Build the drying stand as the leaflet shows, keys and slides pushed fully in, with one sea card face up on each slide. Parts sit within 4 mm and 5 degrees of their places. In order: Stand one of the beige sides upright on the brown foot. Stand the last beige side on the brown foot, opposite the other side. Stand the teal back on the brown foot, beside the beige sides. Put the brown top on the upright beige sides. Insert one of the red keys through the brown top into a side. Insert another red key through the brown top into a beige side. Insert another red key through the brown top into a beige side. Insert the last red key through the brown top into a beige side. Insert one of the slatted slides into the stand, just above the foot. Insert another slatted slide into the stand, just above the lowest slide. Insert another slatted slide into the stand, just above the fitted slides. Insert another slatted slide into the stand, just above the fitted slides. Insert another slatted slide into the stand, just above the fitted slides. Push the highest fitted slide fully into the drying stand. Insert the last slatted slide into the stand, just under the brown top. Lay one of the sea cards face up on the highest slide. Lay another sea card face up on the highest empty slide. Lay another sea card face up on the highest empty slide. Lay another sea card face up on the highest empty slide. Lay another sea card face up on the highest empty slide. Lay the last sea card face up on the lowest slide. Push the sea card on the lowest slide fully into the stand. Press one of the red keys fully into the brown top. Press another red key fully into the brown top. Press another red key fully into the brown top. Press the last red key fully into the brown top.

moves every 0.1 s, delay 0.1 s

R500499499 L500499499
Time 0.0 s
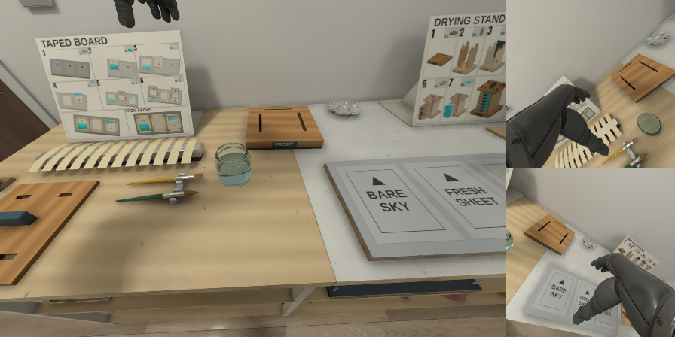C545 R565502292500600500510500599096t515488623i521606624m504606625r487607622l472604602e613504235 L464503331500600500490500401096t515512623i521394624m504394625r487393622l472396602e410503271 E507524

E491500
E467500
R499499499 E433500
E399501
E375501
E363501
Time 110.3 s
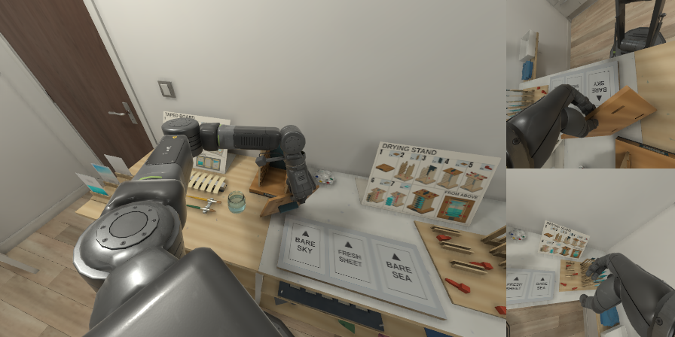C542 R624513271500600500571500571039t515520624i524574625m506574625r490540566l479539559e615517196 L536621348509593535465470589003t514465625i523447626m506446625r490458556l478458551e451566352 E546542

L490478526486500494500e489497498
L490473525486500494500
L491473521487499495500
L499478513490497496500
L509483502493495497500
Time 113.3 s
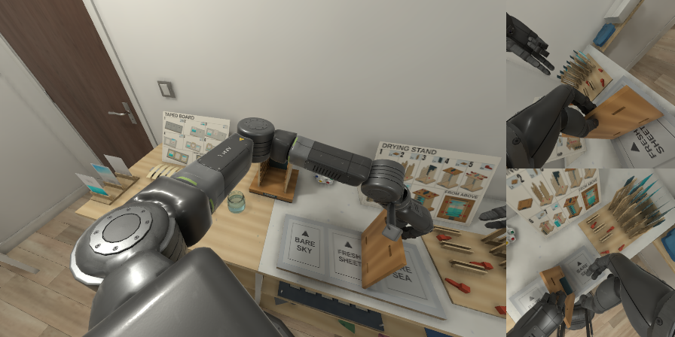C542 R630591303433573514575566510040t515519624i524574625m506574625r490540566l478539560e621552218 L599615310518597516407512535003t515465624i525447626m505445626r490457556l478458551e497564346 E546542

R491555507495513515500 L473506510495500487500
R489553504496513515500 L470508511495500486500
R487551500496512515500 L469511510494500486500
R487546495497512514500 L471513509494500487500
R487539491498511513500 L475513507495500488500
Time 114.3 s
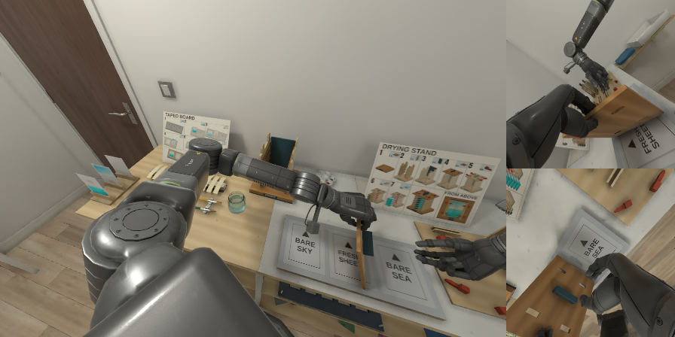C543 R621626302417546531543589484040t515519624i524574625m506574625r490540566l478539560e620574217 L581619317551586504418547531003t514465624i525447626m505446625r490457556l478458551e464581350 E546542

hold
L500504496
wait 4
R500498497
Lt508476490
hold
hold
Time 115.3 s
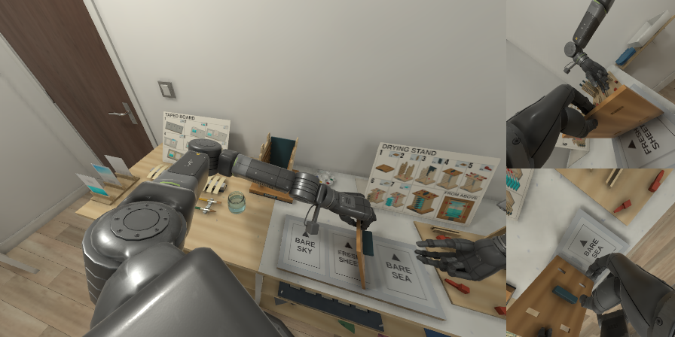C543 R621626301417546531543589484040t515519624i524574625m506574625r490540566l478539560e620574216 L581619317552586504418548531003t513464624i523447626m505445626r490457556l478458551e463581350 E546542

R491503501500501501500t500503500i500496500m500497500
R482508505501502501500t500504500i500498500m500498500r500500499
R470514509501503502500t501514498i499493499m500494499r500500497l501501498
R463517512501503502500t500501500i500499500m500499500r500500499l501500500
R461518513501503502500t500509498i500494499m500495499r500500499l500500499
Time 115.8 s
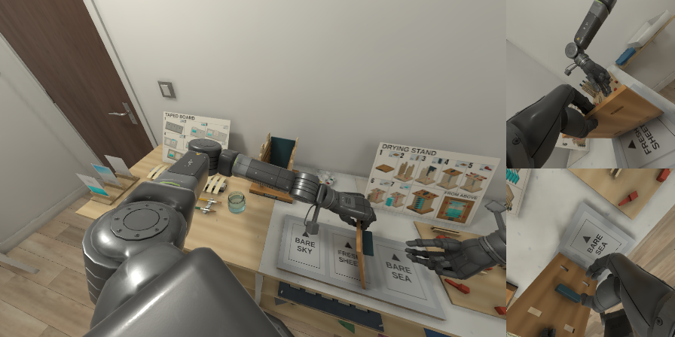C543 R614629304417544534541590483032t515524624i523571625m506572625r490540565l479539559e620576216 L581619317552586504418548531003t514464624i523447626m505445626r490457556l478458551e463581350 E546542

R465516512502503502500t499495501i501501500m500500501r500500502l500500501
R473512509r500500501
R479509507500501501500
R484507506m500501500 L501504496
R487506505
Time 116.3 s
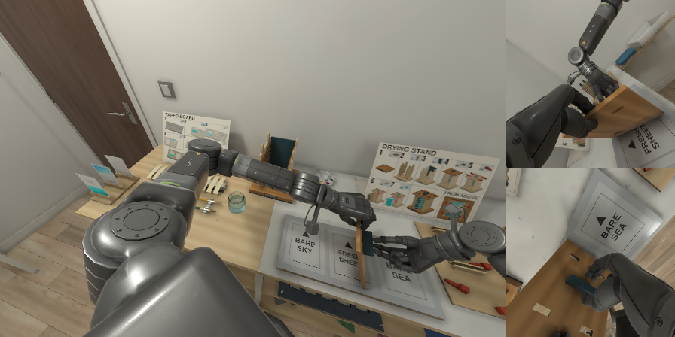C543 R597637310417541537538591483031t515524624i524570625m506570626r490540566l479539559e617583219 L581619317552586504418548531003t514464624i523447626m505445626r490457556l478458551e463581350 E546542

R492503502
hold
hold
hold
hold
Rt500503500i500498500m500497500
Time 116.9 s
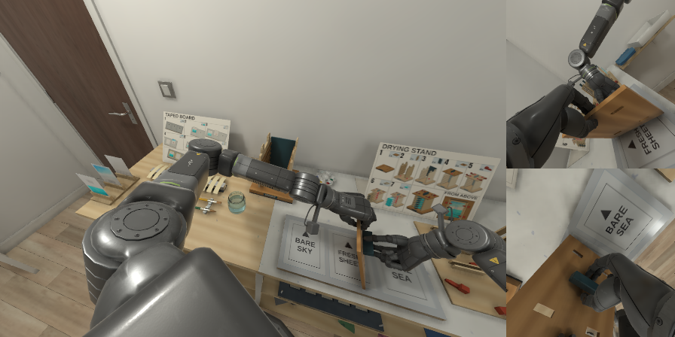C543 R594639312417541537538591483031t515524624i524570625m506570626r490540566l479539559e617583219 L581619317552586504418548531003t514464624i523447626m505445626r490457556l478458551e464581350 E546542

Rt500505500i500496500m500495500
Rt500505500m500495500
Rt500505500i500496500m500494500
Rt500504500i500496500m500494500
Rt500504500i500496500m500494500
Rt500504500i500496500m500497500
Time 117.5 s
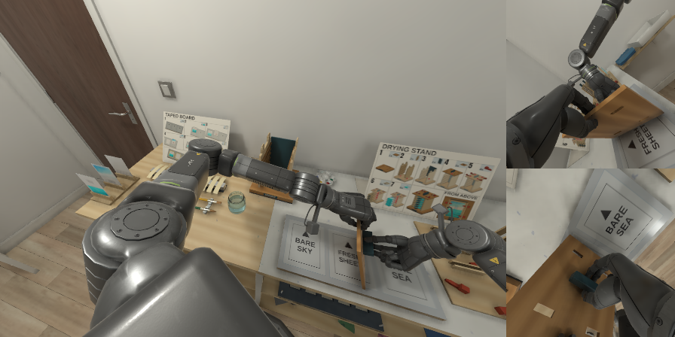C543 R594639312417541537538591483019t515530624i524564625m506563626r490540566l479539559e617583219 L581619317552586504418548531003t514464624i523447626m505445626r490457556l478458551e464581350 E546542

Rt500499500i500496500m500500499
Rt500499500i500498500
Rt501508498i499498499m500494498r500500499
Rt502516495i498494498m500490497r500500497l500500497
Rt502521493i498491497m499488496l501500497
R500499499m499489495r500500497
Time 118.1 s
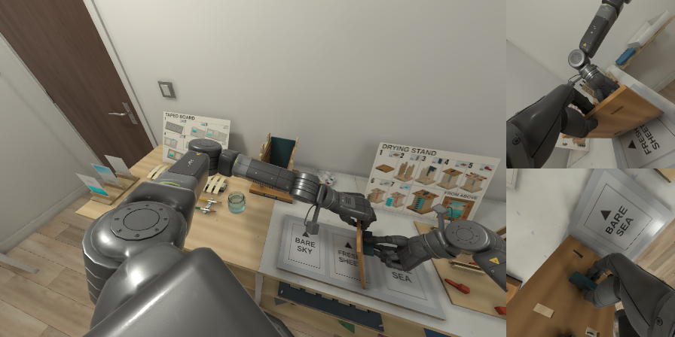C543 R594639312417541537538591483013t515533624i523561625m507561626r490540564l479539557e617583219 L581619317552586504418548531003t514464624i523447626m505445626r490457556l478458551e464581350 E546542

Rm499489495r500500497l501501498
Rl501500498
Rr500500497l500500498
Rr500500497l500500498 Lt509476490i497514494
hold
Rm499489495r500501497l500501498
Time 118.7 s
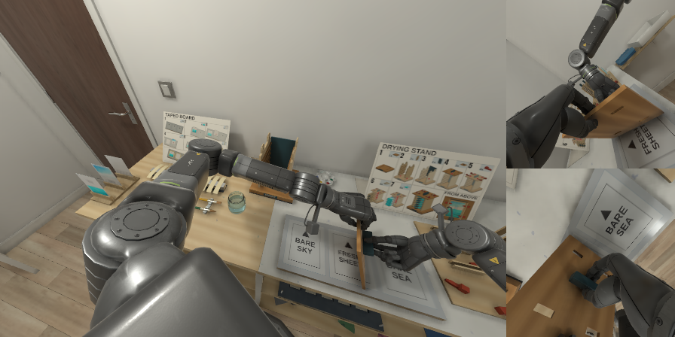C543 R594639312417541537538591483013t515533624i523561625m506561625r490540559l479540554e617583219 L581619317552586504418548531003t514464624i524447626m505445625r490457556l478458551e464581350 E546542

hold
hold
Rr500501499l500501499 L500498498500500500500
hold
hold
Rr499501499l500500499
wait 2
L499498499
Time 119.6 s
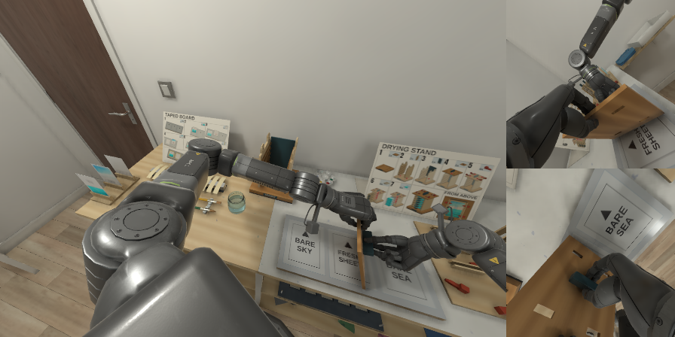C543 R594639312417541537538591483013t515533624i523561625m506560625r490542556l478541551e616583219 L581619317552586504418548531003t515465624i524447626m505445625r490457556l478458551e463581350 E546542

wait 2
L500498499
L500499499t504485495i497509497m500506497
Lt501497499i500501499m500501499
Lt500501500i500499500m500499500
Lt500502500i500499500m500499500
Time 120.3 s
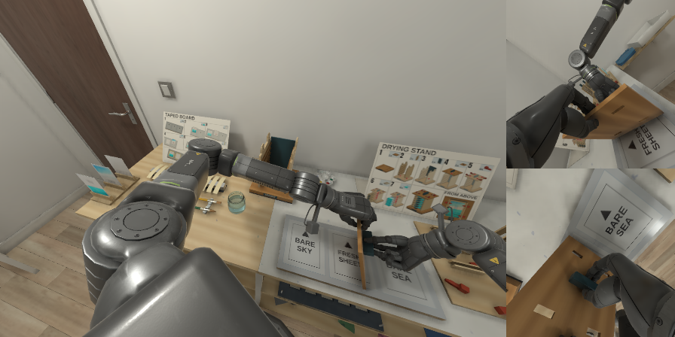C543 R594639312417541537538591483013t515533624i523561625m506560625r490542556l478541551e616583219 L581619317552586504418548531006t515466624i525445626m506444626r490457556l478458551e463581350 E546542

Lt500502500i500498500m500498500
Lt500502500i500498500m500497500
Lt501506500i500491500m500493500r500501502l500501502
Lt500511500i499487499m500488500r500503504l500501503
Lt500512500i499487499m500487500r500502506l501503504
Lt500507500i499490499r500500504l501501505
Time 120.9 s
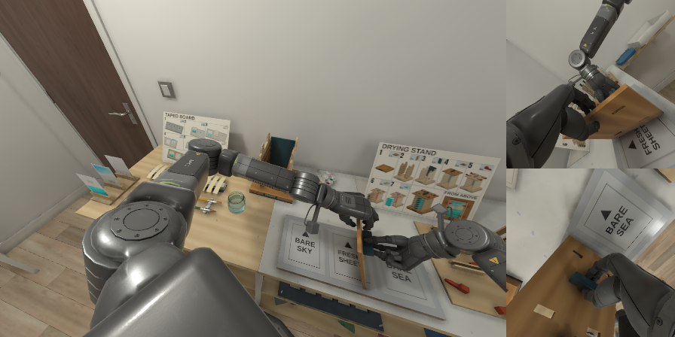C543 R594639312417541537538591483013t515533624i523560625m506560625r490542556l478541551e616583219 L581619317552586504418548531020t515472624i524438626m506437626r490458558l478459552e463581350 E546542

Lt500502500m501495500r500500503
Lr500500502l500500503
Lr500500502
Lr500500502l500500502
Lr500500502l500500502
hold
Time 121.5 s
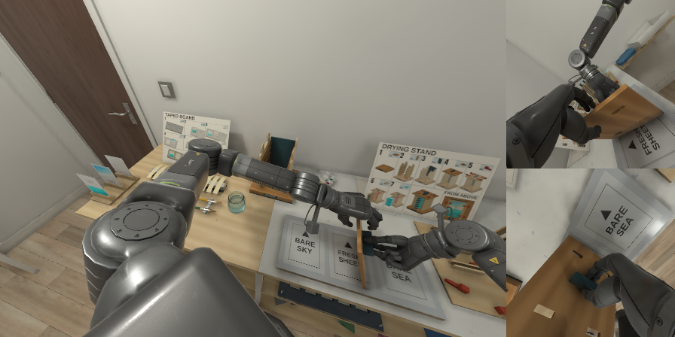C543 R594639312417541537538591483013t515533624i523560625m506560625r490542556l478541551e616583219 L581619317552586504418548531036t515479624i523428625m507427626r490459565l479461559e463581350 E546542

Lr500501501
Rt501519494i499493498m500488495r500501500
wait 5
L500499498500500501500
L501499498
L501498498
hold
hold
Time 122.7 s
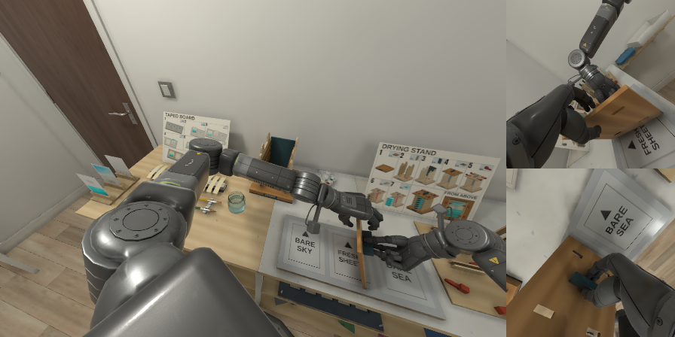C542 R594639312417541537538591483013t514533624i523560625m507560625r490543556l478541551e616583220 L581619317551586504418547531036t515479624i523428625m507427626r490460566l478461560e464581350 E546542

L496496499
L493491500
L490478503500500502500
L490468507500501504500
L494462512500502509500
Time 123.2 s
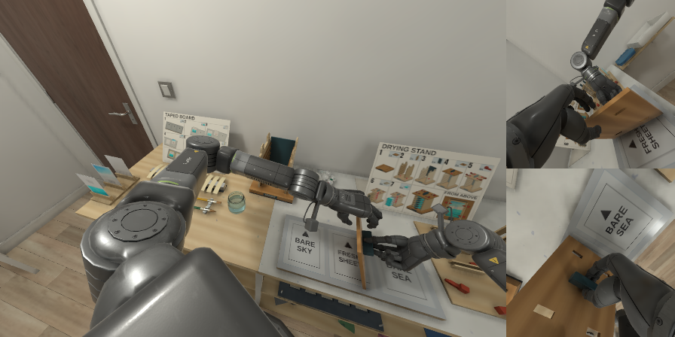C543 R594639312417541537538591483013t514533624i523560625m507560625r490543556l478541551e616583220 L579615318550587504417547531036t515479624i523428625m507427626r490460566l478461560e462577351 E546542

L499464516500503514500
L503465517500503517500
R500499499 L504466517500504518500
R498499500500500498500 L504467516499504518500
R495500501498500495500 L504468516499504517500
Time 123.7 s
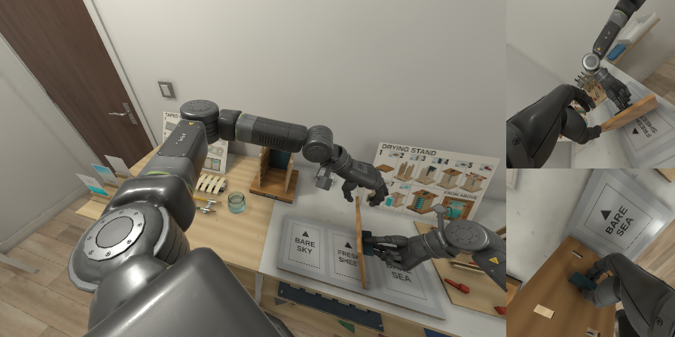C542 R594639312417541537538591483013t514533624i523560625m507560626r490543556l478541551e616583220 L577598326529596502410526535036t515479624i523428625m507427626r490460566l478461560e467553353 E546542

R491500503496500491500 L503469515500503516500
R489501504495500488500 L503473513500503514500
R486502505494500487500t502520493i500495498m498488494 L502479510500502512500
R486503506494500486500 L501486506500502508500
R486504506493500485500 L501491503500501504500
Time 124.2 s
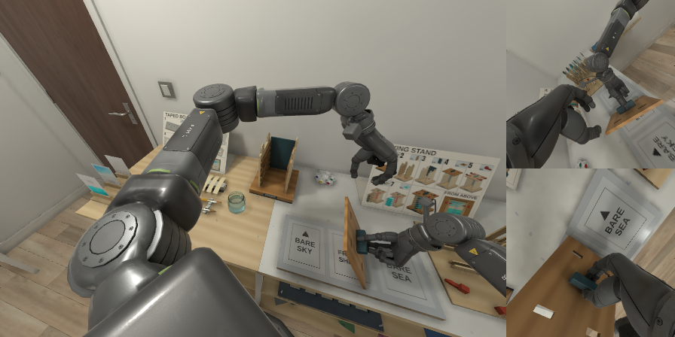C543 R590640314425556534551583477013t514532625i523560625m507560625r490543556l478541551e616580224 L578584334502600500409502540036t515479624i523428625m507427626r490460566l478461560e479544351 E546542

R486505505493500485500
R486505505493500486500
R486505505494500486500
R486506505494500485500 L499499498
R487507504493500485500
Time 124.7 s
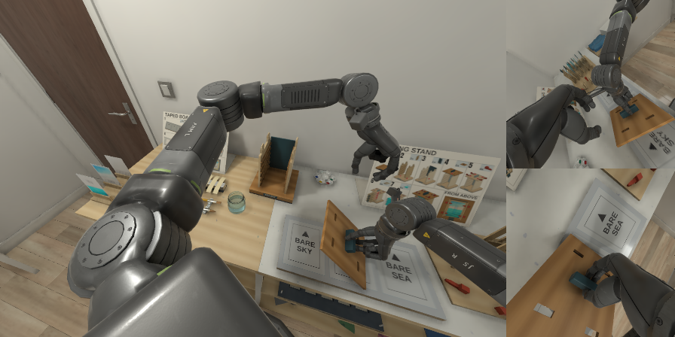C543 R583644316442577526571563468013t514532624i524561625m505560625r490543556l478541551e610575236 L578582335499600500409499541036t515479624i523428625m507427626r490460566l478461560e481543350 E546542

R488508504493501486500
R488508504494500486500
R489509504494500485500
R489510504493500485500
R490511503493500486500e471509523
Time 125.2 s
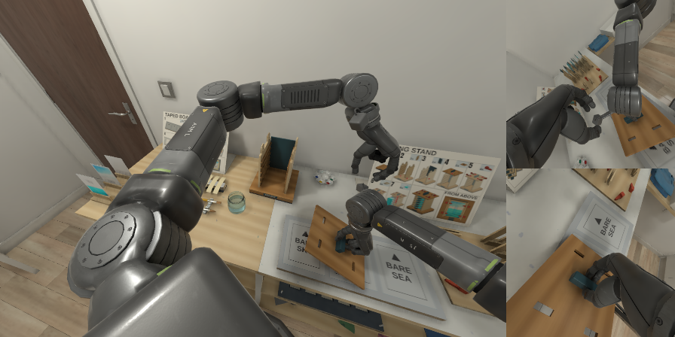C543 R578651319468593515585536462013t515532624i524561625m505560625r490543556l478541551e597574252 L578582334499600500409499541036t515479624i523428625m507427626r490460566l478461560e481543350 E546542

R491512503494500486500e470516519
R492512502494500486500e469519516
R492512501494500486500e467519515
R494510501495500489500e471516512
R495507500496500491500e476512509
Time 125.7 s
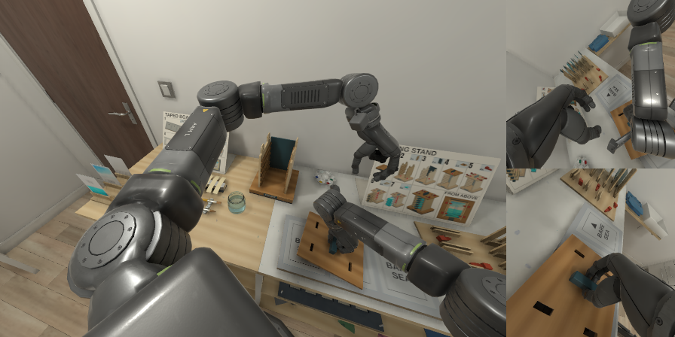C543 R575657320489599505591512459013t515532624i524561625m505560625r490543556l478541551e584581259 L578582334499600500409499541036t515479624i523428625m507427626r490460566l478461560e481543350 E546542

R497504500498500494500e483509506
R498502499499500496500e489507503
Re494506501
hold
R500501499500500500500
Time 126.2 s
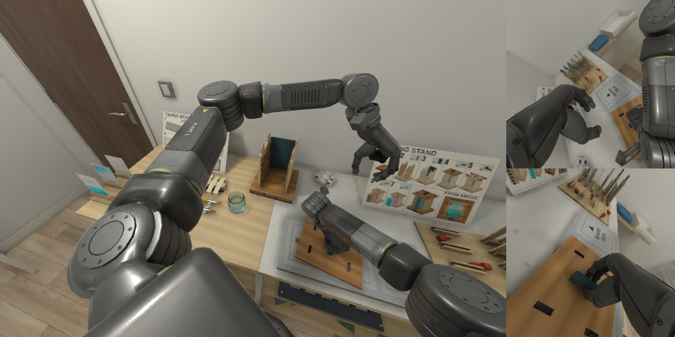C543 R574660321500600501591500459013t515533624i524561625m505560625r490543556l478541551e577586262 L578582334499600500409499541036t515479624i523428625m507427626r490460566l478461560e481543350 E546542

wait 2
Rt500515495i499495499m500491496
R499500498t500505499i500498500m500497499
Rt500499500i500501500m500501500
Ri500501500m500501500
Rt500498500i500502500m500502500
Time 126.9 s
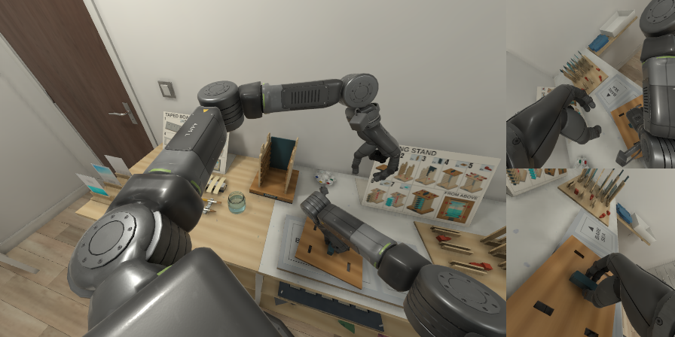C543 R574660321500600500591500459016t515531625i524562625m505561626r490543556l478541551e577586261 L578582335499600500409499541036t515479624i523428625m507427626r490460566l478461560e481543350 E546542

Rt500498500i500502500m500502500
R500499499t500494500i500506500m500506500r500499501l500499501
Rt500492500i500509500m500509500r500497503
Ri499506500m501507500r500498506l501498505
Rr500499504l501499504
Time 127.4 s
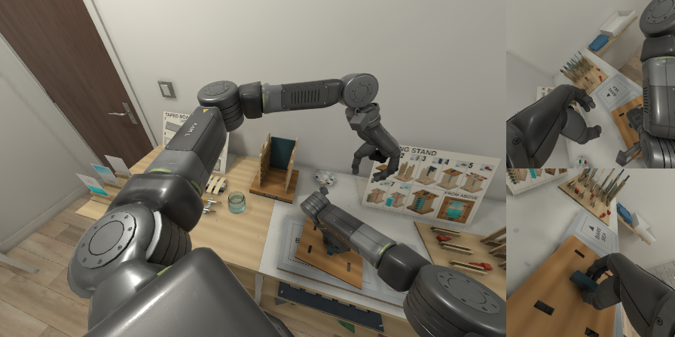C543 R574660321500600500591500459030t515525625i524570625m505569626r490541558l478540552e577586261 L578582334499600500409499541036t515479624i523428625m507427626r490460566l478461560e481543350 E546542

Rr500500503
R500497498r500500502l500501503e500503499 Lt500502500i500497500m500498500
R500490498r500500502e502503498 Lt500507500i500493500m500493500
R502481496r500500502l500500503e508500496
R507470490500498500500r500500502e521493492
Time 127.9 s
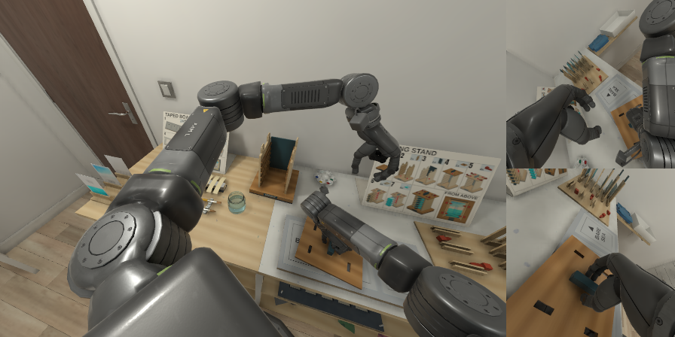C543 R574659321500600500591500459034t514522625i523571625m506571626r490540563l478540557e577587261 L578582334499600500409499541041t515481625i523425625m507425626r490460566l478461560e481543350 E546542

R514465481500496500500r500500502
R522466471500493500500r500500502e545479478
R528470463500491500500l501500501e550467473
R531474459500491500500e548455471
R532475457499491500500l501499501e544454466
